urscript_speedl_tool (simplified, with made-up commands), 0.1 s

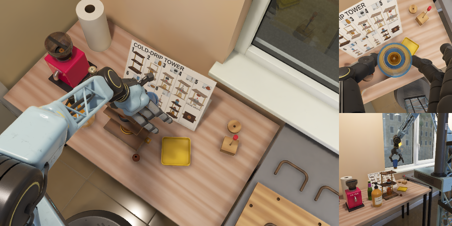R -43 1058 463, 41 88 22, 48 0 -88, 59, tips 0 -44 176, 30 95 176, 0 39 178, -30 97 176. Base. Camera 1505, 3 93 37, 100 -3 0

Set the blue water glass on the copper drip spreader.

speedl(in_tool([-0.066, -0.168, -0.091, 0.24, 0.00, -0.44]), a=5)
rq_move(180)
set_thumb([0.000, 0.000, 0.000])
set_index([0.000, 0.000, 0.000])
set_middle([0.000, 0.000, 0.000])
set_ring([0.000, 0.000, 0.000])
set_base([0.000, 0.000, 0.00])
